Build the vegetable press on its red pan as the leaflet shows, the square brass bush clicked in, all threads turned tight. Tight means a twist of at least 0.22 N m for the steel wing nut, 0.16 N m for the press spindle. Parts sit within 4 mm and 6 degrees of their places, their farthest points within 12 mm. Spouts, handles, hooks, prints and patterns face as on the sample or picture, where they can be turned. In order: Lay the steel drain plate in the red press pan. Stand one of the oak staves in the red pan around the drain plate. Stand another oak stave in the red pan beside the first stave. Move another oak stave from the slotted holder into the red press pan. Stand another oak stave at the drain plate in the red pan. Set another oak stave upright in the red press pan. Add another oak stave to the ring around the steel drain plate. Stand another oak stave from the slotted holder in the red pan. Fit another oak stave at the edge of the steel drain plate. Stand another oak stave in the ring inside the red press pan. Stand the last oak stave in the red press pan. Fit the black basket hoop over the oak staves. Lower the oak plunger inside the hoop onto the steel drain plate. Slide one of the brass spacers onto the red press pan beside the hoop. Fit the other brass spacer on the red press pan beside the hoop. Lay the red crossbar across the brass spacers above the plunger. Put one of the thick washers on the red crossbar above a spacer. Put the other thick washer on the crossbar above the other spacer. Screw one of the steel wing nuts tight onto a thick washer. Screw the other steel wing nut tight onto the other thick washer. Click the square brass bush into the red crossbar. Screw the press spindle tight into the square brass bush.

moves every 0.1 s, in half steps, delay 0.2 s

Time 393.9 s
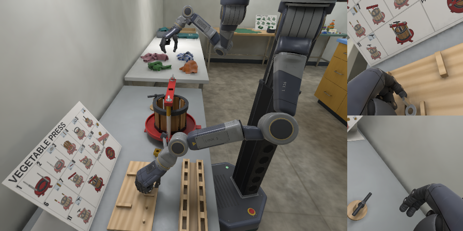C534 R494579549500600500405500469046t515516624i524577625m507577625r490540566l478539560e579574554 L478661361500600500596500529029t515483624i515423626m506456574r490459566l479461559e578586360

Lt501491499i501508499m500500497r500500497l501499498
Lt501488498i501511498
Lm500500497r500500497l501500497
Lt501488498i501512498m500500497r500500497l500500498
L503496499m500500497l500500498
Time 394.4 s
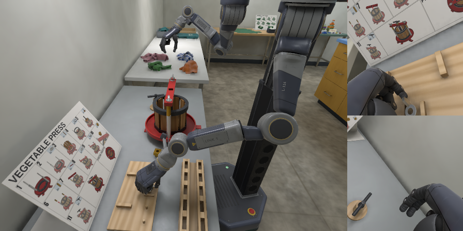C534 R494579549500600500405500469046t515516624i524577625m507577625r490540566l478539560e579574554 L477661361500600500596500529027t515482624i515424625m506456572r490459563l479460558e577586360

L503482499m500500497r500500497l500500498
L502468501m500500497r500500497l501499498
L506462506500502500500
L510460514500506500500m500500497r500499497l500499498e515494488
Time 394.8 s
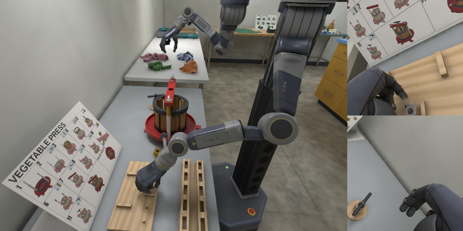C534 R494579549500600500405500469046t515516624i524577625m507577625r490540566l478539560e579574554 L478659361500600500596500529026t515482624i515425625m506456568r490459560l479461555e578586359

L517450528500512500500
L522438539500518500500
L526428551502522501500t500488498m500499498r499499499l500499498
L526420555500526500500e518486476
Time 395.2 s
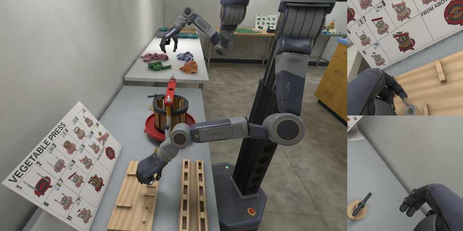C534 R494579549500600500405500469046t515516624i524577625m507577625r490540566l478539560e579574554 L479651365500600499597500524026t515482624i515425625m506456565r490459557l479459553e582586358

L525416557501530498500
L523416556501532498500r500499499
L522416558501532498500
L520416561501530498500
